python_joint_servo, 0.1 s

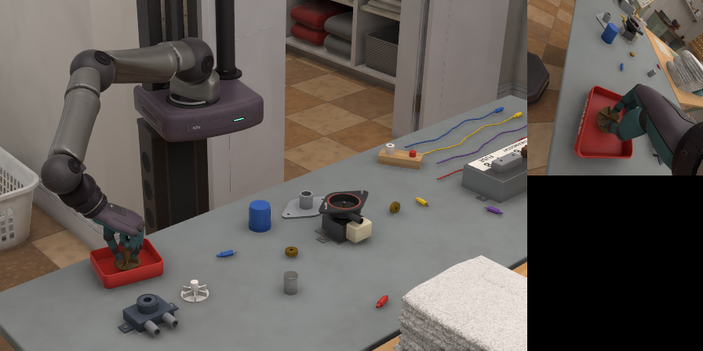R joints 63 78 53 42 -17 86 -108, 536 -356 38, 0 0 -100, 30 96 0, 5, tips 16 31 124, 16 58 126, 7 45 63, -10 43 55, -22 42 50. Torso joints 729. Base. Camera 2046 -820 1014, -79 41 -45, 46 89 0
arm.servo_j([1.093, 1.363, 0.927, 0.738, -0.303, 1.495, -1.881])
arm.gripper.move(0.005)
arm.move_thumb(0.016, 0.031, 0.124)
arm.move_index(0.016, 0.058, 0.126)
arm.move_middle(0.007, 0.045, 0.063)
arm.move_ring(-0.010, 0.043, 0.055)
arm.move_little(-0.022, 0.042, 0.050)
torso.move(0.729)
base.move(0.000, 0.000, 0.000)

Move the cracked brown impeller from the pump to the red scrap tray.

arm.servo_j([1.090, 1.385, 0.919, 0.733, -0.308, 1.479, -1.894])
arm.gripper.move(0.000)
arm.move_thumb(0.017, 0.039, 0.122)
arm.move_index(0.017, 0.049, 0.122)
arm.move_ring(-0.011, 0.042, 0.056)
arm.move_little(-0.021, 0.041, 0.051)
